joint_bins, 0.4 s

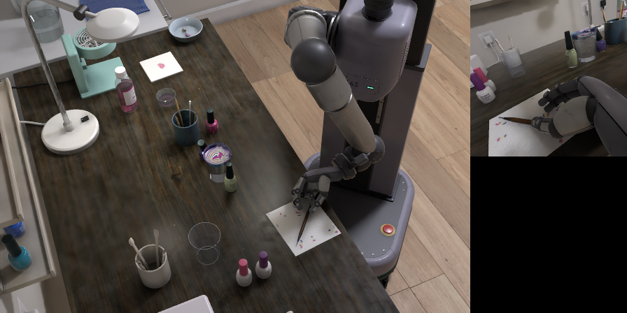R joints 120 -14 40 120 74 96 64, 438 -33 24, 91 0 -42, 0 -100 0, 16, tips 12 25 105, 20 54 105, 5 54 105, -8 34 55. Torso joints 607. Camera 1202 167 1120, -59 -28 -76, -38 92 -5

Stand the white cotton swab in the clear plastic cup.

133 129 140 144 138 136 136 55 128 128 128 128 128 128 128 128 128 128 128 128 128
